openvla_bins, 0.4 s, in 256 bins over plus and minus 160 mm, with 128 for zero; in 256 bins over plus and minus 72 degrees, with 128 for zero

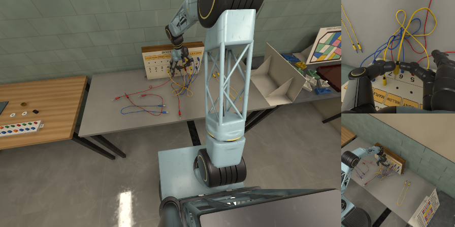R 96 -348 926, 27 43 86, -95 29 15, 7, tips 0 -18 157, 30 94 176, 0 12 160, -30 94 176. Base. Camera 781, 0 -53 -85

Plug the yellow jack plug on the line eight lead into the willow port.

124 115 147 128 126 120 0 128 128 128 128 128 128 128 128 128 128 128 128 128 128 128
